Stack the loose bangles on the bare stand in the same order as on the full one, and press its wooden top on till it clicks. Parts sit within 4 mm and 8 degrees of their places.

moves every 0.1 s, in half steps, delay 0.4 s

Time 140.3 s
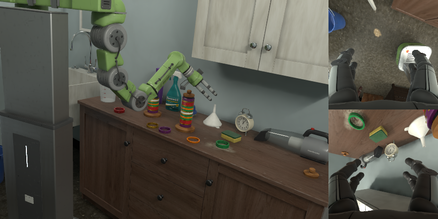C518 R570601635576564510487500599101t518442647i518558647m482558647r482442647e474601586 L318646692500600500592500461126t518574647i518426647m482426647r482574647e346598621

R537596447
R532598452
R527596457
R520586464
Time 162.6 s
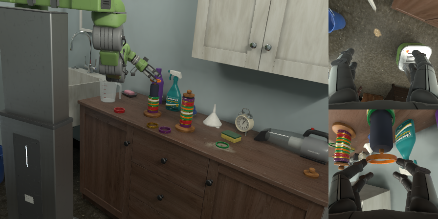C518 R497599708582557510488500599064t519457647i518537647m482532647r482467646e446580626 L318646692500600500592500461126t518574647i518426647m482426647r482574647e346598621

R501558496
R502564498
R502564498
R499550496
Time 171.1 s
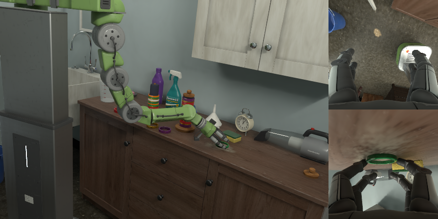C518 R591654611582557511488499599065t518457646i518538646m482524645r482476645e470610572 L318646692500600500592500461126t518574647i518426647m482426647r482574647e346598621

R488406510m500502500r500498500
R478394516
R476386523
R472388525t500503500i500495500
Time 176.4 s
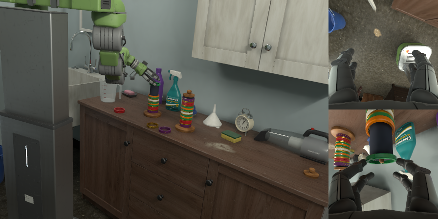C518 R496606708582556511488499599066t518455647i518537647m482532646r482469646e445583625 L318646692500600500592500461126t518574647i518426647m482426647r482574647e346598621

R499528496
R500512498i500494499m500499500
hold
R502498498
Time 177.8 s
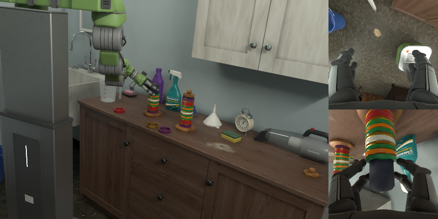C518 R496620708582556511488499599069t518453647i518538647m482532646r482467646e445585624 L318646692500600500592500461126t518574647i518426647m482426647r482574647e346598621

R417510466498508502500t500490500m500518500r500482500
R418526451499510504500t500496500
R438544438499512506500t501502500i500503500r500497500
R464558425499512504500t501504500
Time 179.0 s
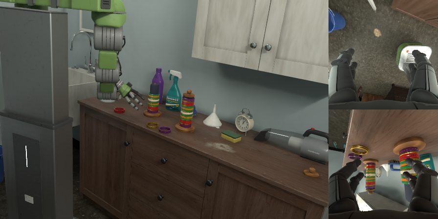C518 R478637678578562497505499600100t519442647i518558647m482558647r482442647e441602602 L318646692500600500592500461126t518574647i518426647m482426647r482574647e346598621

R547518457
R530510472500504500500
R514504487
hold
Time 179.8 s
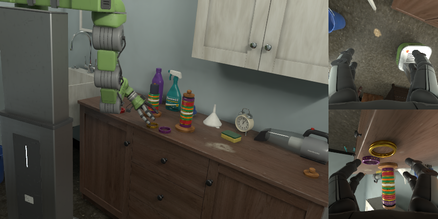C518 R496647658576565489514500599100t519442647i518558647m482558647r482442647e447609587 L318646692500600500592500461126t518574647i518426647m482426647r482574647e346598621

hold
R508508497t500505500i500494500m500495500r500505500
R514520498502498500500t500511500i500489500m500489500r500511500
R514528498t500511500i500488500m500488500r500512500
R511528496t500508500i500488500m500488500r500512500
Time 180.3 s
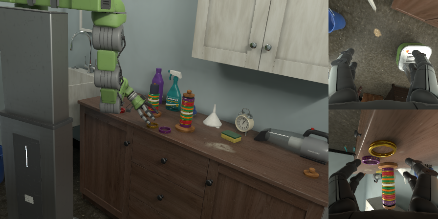C518 R496647658576564489514500599100t519442647i518558647m482558647r482442647e447609588 L318646692500600500592500461126t518574647i518426647m482426647r482574647e346598621

R508522497t500505500i500495500m500490500r500510500
R504516497t500504500i500495500m500495500r500505500
R502510498t500505500i500495500m500496500r500504500
Rt500497500i500496500m500497500r500503500
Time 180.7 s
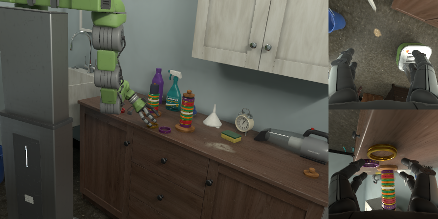C518 R499652658576564490513500599077t519453647i518546646m482546647r482454647e447609587 L318646692500600500592500461126t518574647i518426647m482426647r482574647e346598621

Rt500502499i500489499m500490499r500511499
R500498498t500507499i500484498m500484498r500516498
Rt500509499i500485498m500484498r500515498
Rt500511499i500485498m500488498r500512498
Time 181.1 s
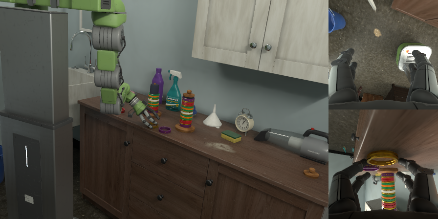C518 R499654658576564490513500599068t519457647i518541647m482540647r482459647e448610587 L318646692500600500592500461126t518574647i518426647m482426647r482574647e346598621

Rt500509500i500489499m500497500r500503500
Rt500507500i500492499m500503501r500498501
R502498498t500504500i500494499m500506501r500494501
R502488498t500503500m500506501r500493501
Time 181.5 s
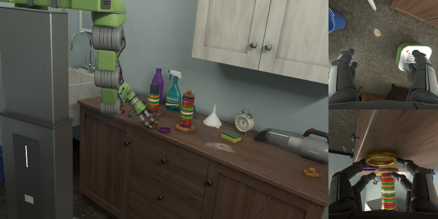C518 R499654658576564490513500599064t519456646i518536646m482525645r482475645e448610587 L318646692500600500592500461126t518574647i518426647m482426647r482574647e346598621

R500474498i500495500m500505501
R500450502500498500500t500502500m500504501r500496501
R499428506500494500500i500496500
R499410516500490500500m500502500r500498500
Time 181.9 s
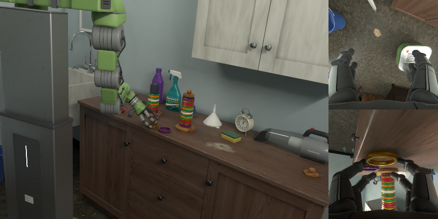C518 R499654658576564490513500599065t519457647i518538647m482526645r482474645e448610587 L318646692500600500592500461126t518574647i518426647m482426647r482574647e346598621

R500402524500488500500
R500398535500486500500
R499400541500486500500t500502500m500501500r500499500
R500404545500486500500
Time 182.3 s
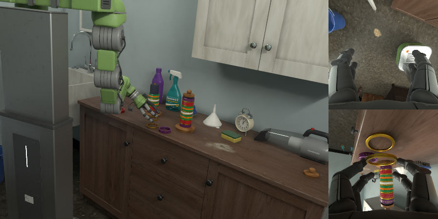C518 R499642659576564493510500599065t519456647i518538647m482530646r482469646e447609587 L318646692500600500592500461126t518574647i518426647m482426647r482574647e346598621

R498408549500486500500
R497410553500484500500
R498414559500484498500
R498422567502484498500i500496499
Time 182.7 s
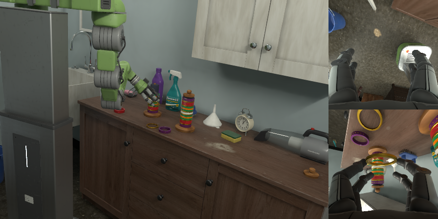C518 R499622667576565500500500600066t519456647i518538647m482532646r482468646e448605592 L318646692500600500592500461126t518574647i518426647m482426647r482574647e346598621

R497432578502484500500
R497450588500484500500
R498472592500486500500
R497502586502488502500
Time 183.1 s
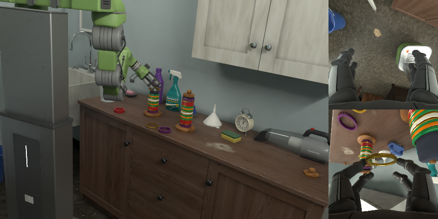C518 R498603680576564508489500599066t519456647i518538647m482532646r482468646e448598603 L318646692500600500592500461126t518574647i518426647m482426647r482574647e346598621

R494522572502490502500
R496528547502492500500
R499522527502494500500
R499514508
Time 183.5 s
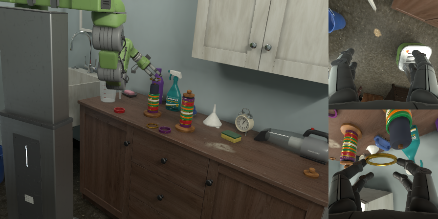C518 R498595699575564516479501598066t519456647i518538646m482532646r482468646e448588617 L318646692500600500592500461126t518574647i518426647m482426647r482574647e346598621

hold
hold
hold
hold
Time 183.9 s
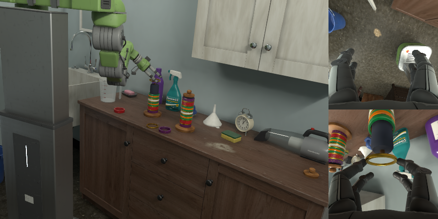C518 R497600709574564519475500597066t519456647i518538646m482532646r482468646e448584623 L318646692500600500592500461126t518574647i518426647m482426647r482574647e346598621

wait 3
R502506500
R504516499
R504528499
R502536498
R502542498
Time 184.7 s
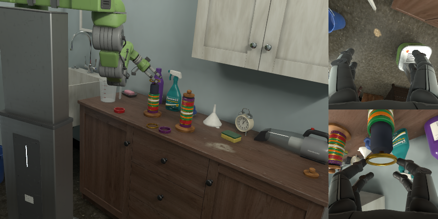C518 R497600708574564520474500597066t519456647i518538646m482532646r482468646e448584623 L318646692500600500592500461126t518574647i518426647m482426647r482574647e346598621

R501544496
R501548496
R499548496
R499540496
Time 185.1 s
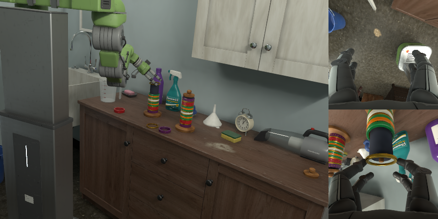C518 R497606709574564520475500597066t519456647i518538646m482532646r482468646e448586622 L318646692500600500592500461126t518574647i518426647m482426647r482574647e346598621

R500526498
R502512498
hold
hold
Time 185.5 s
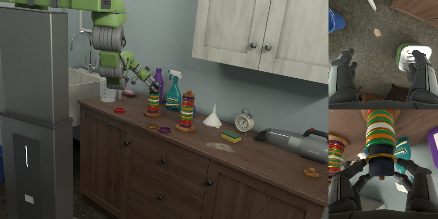C518 R497616709574564520475500597066t519456647i518538646m482532646r482468646e448588620 L318646692500600500592500461126t518574647i518426647m482426647r482574647e346598621

hold
R502500498t500501500i500498500
Rt500501500i500499500
Rt500499500i500501500m500501500r500499500
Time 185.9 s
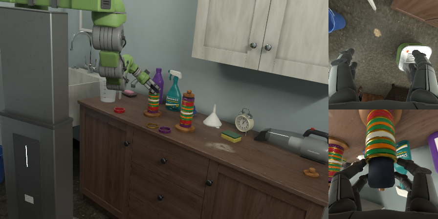C518 R497619709574564520474500597066t519456647i518538646m482532646r482468646e448589620 L318646692500600500592500461126t518574647i518426647m482426647r482574647e346598621

Rt500498500i500502500m500502500r500498500
Rt500497500i500503500m500503500r500497500
R497498496t500497500i500503500m500504500r500496500
R488496492t500492500i500509500m500513500r500487500
R474492488500496500500t500488500i500514500m500520500r500480500
R451496474500488500500t500487500i500516500m500521500r500480500
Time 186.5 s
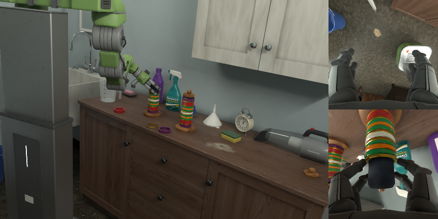C518 R497620709574564520474500597068t519455647i518539647m482532646r482467646e448589620 L318646692500600500592500461126t518574647i518426647m482426647r482574647e346598621

R428502460500478500500t500493500i500511500r500486500
R414512448500470500500t500499500
R409518443500466500500t500502500
R410528449500462500500
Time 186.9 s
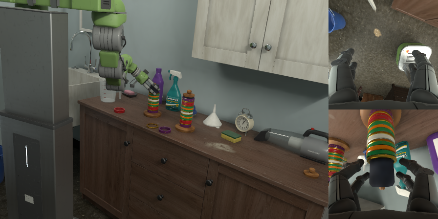C518 R495619708574564521473500596085t519447647i518547647m482544647r482456646e447590619 L318646692500600500592500461126t518574647i518426647m482426647r482574647e346598621

R412534463500462500500
R416546486500462500500
R420554506500460500500
R425562525500460500500
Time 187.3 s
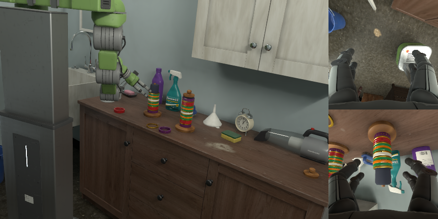C518 R477621700568564535455500589101t519441647i518558647m482558646r482442647e442601603 L318646692500600500592500461126t518574647i518426647m482426647r482574647e346598621

R428564541500462500500
R433558548500466500500
R441550547500472502500
R460536536500480502500
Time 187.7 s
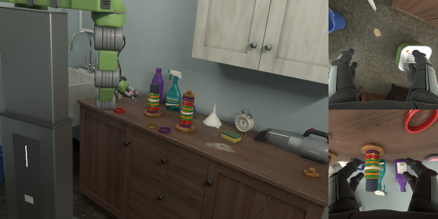C518 R459630697556564552432500573100t519442647i518558647m482558646r482442647e440607590 L318646692500600500592500461126t518574647i518426647m482426647r482574647e346598621

R476522523500488502500
R490508510
R496502503
hold
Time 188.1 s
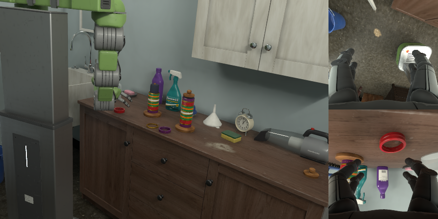C518 R445642706543564563417501555100t519442647i518558647m482558646r482442647e438607592 L318646692500600500592500461126t518574647i518426647m482426647r482574647e346598621

R502498498500498500500
hold
hold
hold
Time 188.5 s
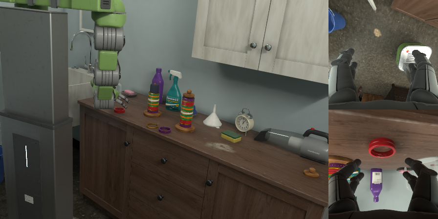C518 R441645710539565566414500551100t519442647i518558647m482558646r482442647e437606594 L318646692500600500592500461126t518574647i518426647m482426647r482574647e346598621

R505510503t500507500i500495500m500494500r500506500
R507520507502502500500t500512500i500489500m500488500r500511500
R510526508t500512500i500489500m500487500r500512500
R507526507i500489500m500487500r500512500
R505524503t500504500i500490500m500495500r500505500
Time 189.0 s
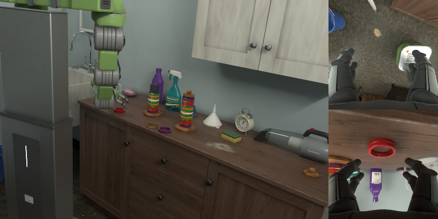C518 R441645710539565566414500550100t519442647i518558647m482558646r482442647e437606594 L318646692500600500592500461126t518574647i518426647m482426647r482574647e346598621

R502516500t500503500i500495500m500495500r500505500
Rt500505500i500495500m500497500r500505500
Rt500497500i500497500m500496500
Rt500503500i500489499m500489499r500511499
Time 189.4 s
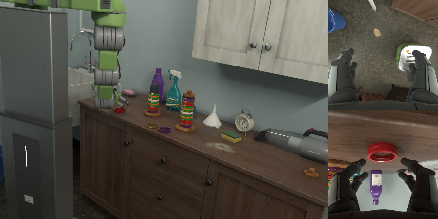C518 R443651712539564566414500551075t519454647i518545647m482543646r482456646e437606596 L318646692500600500592500461126t518574647i518426647m482426647r482574647e346598621

R502500498t500500499i500499500m500499500r500501500
Rt500506500i500496500m500496500r500504500
Rt500509499i500492499m500494499r500506499
Rt500510499i500487498m500490498r500510498
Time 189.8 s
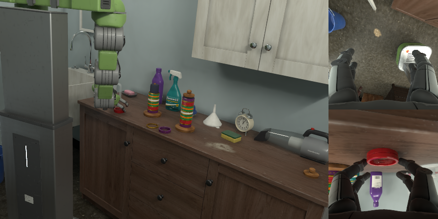C518 R443653712539564566414500551067t519457647i518540647m482540646r482460646e437606596 L318646692500600500592500461126t518574647i518426647m482426647r482574647e346598621

Rt500507499i500490498m500494499r500506499
R500496498i500491499m500499501r500501501
R500488498t500505500i500493499m500503501r500497501
R502474498t500504500i500495500m500504501r500496501
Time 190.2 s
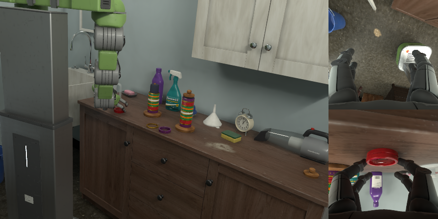C518 R443653712539564566414500551064t519458647i518538647m482534646r482466646e437606596 L318646692500600500592500461126t518574647i518426647m482426647r482574647e346598621

R508450497i500496500m500504501
R516428497t500504500r500497501
R526412495t500503500i500496500m500503500r500497500
R536404496
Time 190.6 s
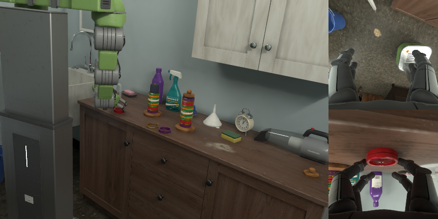C518 R443652712539564566414500551063t519459646i518538646m482529646r482470646e437606596 L318646692500600500592500461126t518574647i518426647m482426647r482574647e346598621

R544404494i500497500m500502500r500498500
R550404495500500500500
R554408495
R558410496r500499500
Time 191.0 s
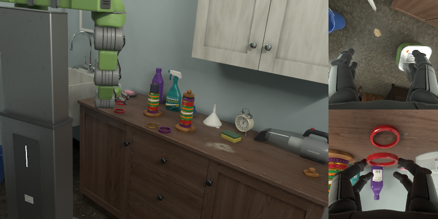C518 R446639712539564566414500551064t519458647i518539647m482533647r482467647e438606595 L318646692500600500592500461126t518574647i518426647m482426647r482574647e346598621

R564414495m500501500
R568418494
R576426495
R582434496
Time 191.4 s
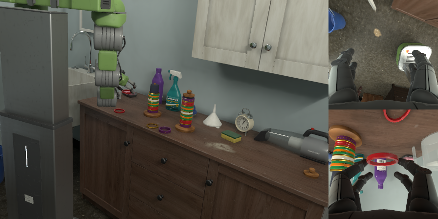C518 R455619711539564566414500550065t519459647i518539647m482535647r482465646e441604597 L318646692500600500592500461126t518574647i518426647m482426647r482574647e346598621

R592448494
R594466494
R588492495t500502500
R577514497
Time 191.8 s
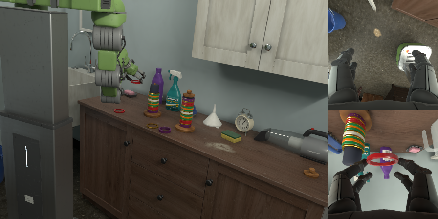C518 R469603710539564566414500551065t519459647i518539647m482535646r482465646e446600601 L318646692500600500592500461126t518574647i518426647m482426647r482574647e346598621

R552524497
R530520497
R511508496t500503500
Ri500496499m500499500
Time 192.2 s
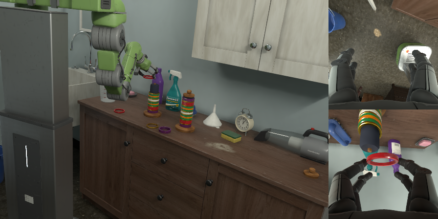C518 R488596710539564566414500551065t519459647i518539647m482535646r482464646e453597604 L318646692500600500592500461126t518574647i518426647m482426647r482574647e346598621

hold
hold
R502500498
Rm500501500
